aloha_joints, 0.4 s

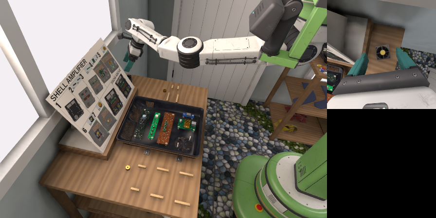R joints -20 76 80 50 -50 -77 117, 1043 -37 119, 37 23 -90, 52 -85 0, 80. Torso joints 423. Base. Camera 548 789 778, 21 -66 -72, -93 -37 7
[-0.353, 1.331, 1.389, 0.875, -0.867, -1.336, 2.036, 0.85, 0.423, 0.000, 0.000, 0.000]

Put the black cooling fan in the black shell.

[-0.336, 1.286, 1.394, 0.828, -0.834, -1.276, 2.040, 0.85, 0.423, 0.000, 0.000, 0.000]
